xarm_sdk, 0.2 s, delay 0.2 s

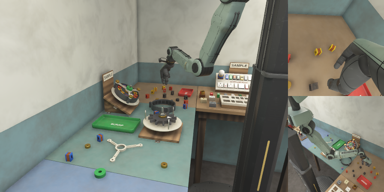R 457 -478 112, -7 12 -99, 52 -84 -14, 18, tips 19 30 148, 20 82 150, 8 52 90, -13 48 80. Base. Camera 204 1029 512, 26 -91 -32, -96 -27 0
arm.set_servo_cartesian([457.2, -477.7, 112.1, -171.7, -0.3, 31.8])
arm.set_gripper_position(135)
arm.move_thumb(19.2, 29.5, 148.3)
arm.move_index(20.0, 82.0, 149.6)
arm.move_middle(8.2, 52.0, 89.5)
arm.move_ring(-13.4, 48.4, 79.9)
base.move(0.0, 0.0, 0.0)

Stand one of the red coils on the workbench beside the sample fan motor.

arm.set_servo_cartesian([468.3, -547.3, 103.2, -171.2, 0.1, 14.3])
arm.set_gripper_position(138)
arm.move_thumb(19.0, 29.2, 148.3)
arm.move_index(19.7, 82.3, 149.6)
arm.move_middle(8.2, 52.0, 89.6)
arm.move_ring(-13.4, 47.7, 79.9)
